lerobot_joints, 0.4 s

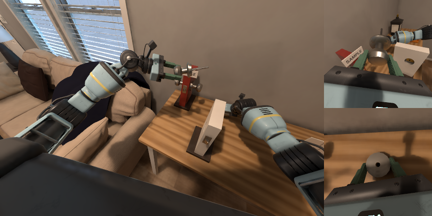R joints 79 19 -58 36 -134 48 19, 747 -298 20, 56 -2 -83, -3 -100 0, 63. L joints 80 33 -46 88 -74 50 -57, 603 58 343, 29 -92 -25, -93 -21 -31, 54. Torso joints 474. Base. Camera 146 19 576, 68 17 -71, 24 -97 0
{"right_j1.pos": 79.5, "right_j2.pos": 18.7, "right_j3.pos": -58.0, "right_j4.pos": 35.9, "right_j5.pos": -133.5, "right_j6.pos": 48.0, "right_j7.pos": 18.8, "right_grip.pos": 57, "left_j1.pos": 80.2, "left_j2.pos": 32.7, "left_j3.pos": -46.4, "left_j4.pos": 87.7, "left_j5.pos": -74.4, "left_j6.pos": 50.3, "left_j7.pos": -57.2, "left_grip.pos": 49, "t1.pos": 473.8, "forward.pos": 0.0, "left.pos": 0.0, "turn_left.pos": 0.0}

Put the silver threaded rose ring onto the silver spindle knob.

{"right_j1.pos": 77.6, "right_j2.pos": 26.3, "right_j3.pos": -55.8, "right_j4.pos": 51.2, "right_j5.pos": -131.2, "right_j6.pos": 51.9, "right_j7.pos": 22.3, "right_grip.pos": 48, "left_j1.pos": 80.0, "left_j2.pos": 32.9, "left_j3.pos": -46.7, "left_j4.pos": 87.6, "left_j5.pos": -73.5, "left_j6.pos": 51.9, "left_j7.pos": -57.3, "left_grip.pos": 40, "t1.pos": 474.1, "forward.pos": -0.1, "left.pos": -0.2, "turn_left.pos": 0.0}
